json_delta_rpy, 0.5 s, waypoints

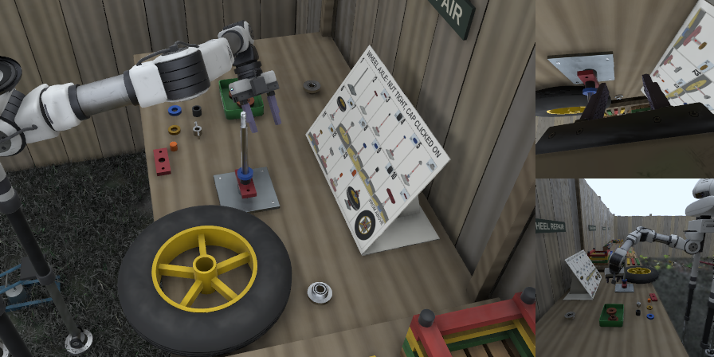R 785 146 911, 19 -61 -77, 96 29 1, 56. Base. Camera 578 -919 1823, 14 69 -71, 98 -19 1

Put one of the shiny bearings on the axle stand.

{"arm": {"position": {"x": 22.2, "y": -201.1, "z": 7.3}, "rotation": {"roll": -0.1, "pitch": 0.2, "yaw": -11.9}}, "base": {"forward": -0.1, "left": 0.0, "turn_left": 0.0}}
